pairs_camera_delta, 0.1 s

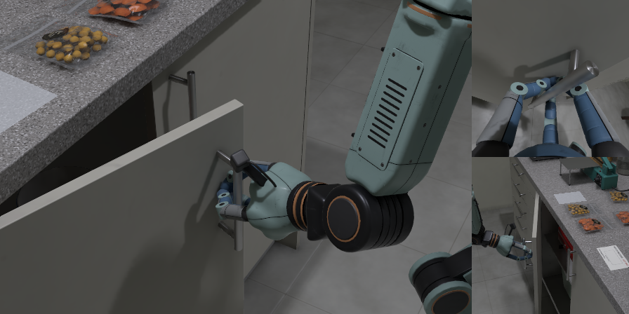R -8 49 1017, -60 -6 80, 74 -42 52, 0, tips 0 -6 146, 6 2 146, -4 3 147. Camera 1424, -1 -78 -63

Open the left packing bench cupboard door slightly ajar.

position x=+7 y=+6 z=-6 rotation rx=-0.1 ry=+0.8 rz=+0.6 grip=+46 thumb thumb_x=+0 thumb_y=+28 thumb_z=-22 index index_x=-36 index_y=-19 index_z=-36 middle middle_x=+36 middle_y=-21 middle_z=-37
